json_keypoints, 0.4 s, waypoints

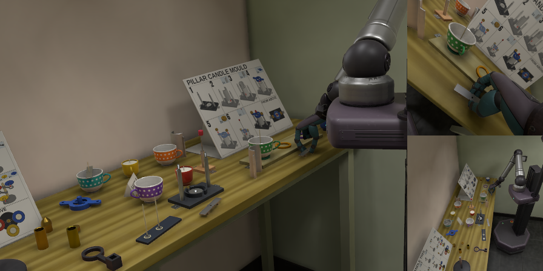R 270 -284 15, 0 0 -100, 96 -27 0, 14, tips 15 33 124, 24 62 125, 6 62 125, -10 40 60, -21 40 54. Base. Camera -1 1327 590, 36 -89 -29, -93 -35 -10
{"arm": {"points": [269.9, -284.3, 134.6, 253.5, -279.5, 14.6, 286.2, -288.6, 14.6], "thumb": [15.2, 32.7, 124.1], "index": [24.2, 61.6, 124.8], "middle": [6.2, 61.6, 125.0], "ring": [-9.9, 40.1, 59.7], "little": [-20.9, 39.7, 54.0]}, "base": [0.0, 0.0, 0.000]}

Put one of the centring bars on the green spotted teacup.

{"arm": {"points": [270.1, -284.1, 140.2, 260.2, -281.1, 20.2, 279.9, -286.6, 20.2], "thumb": [16.3, 45.5, 120.0], "index": [22.9, 54.4, 122.4], "middle": [5.9, 55.8, 122.8], "ring": [-9.8, 41.8, 56.0], "little": [-21.2, 40.7, 51.7]}}
